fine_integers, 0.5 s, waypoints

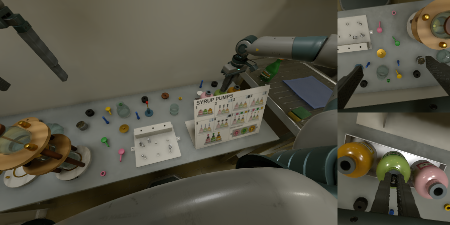R 569 -503 958, 0 0 -100, -12 99 0, 13. L 455 258 1280, 0 0 -100, 0 100 0, 128. Base. Head -15 55. Camera 125 -20 1487, 55 -15 -82, -26 -97 0
56901,-50306,95766,-1876,31315,43,1263,45485,25772,128042,22,-31395,-10,12800,0,0,0,-2627,9614

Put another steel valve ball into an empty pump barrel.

56907,-50309,95861,-1871,31315,44,2363,45478,25752,128046,22,-31392,15,12800,24,0,-2,-2639,9611
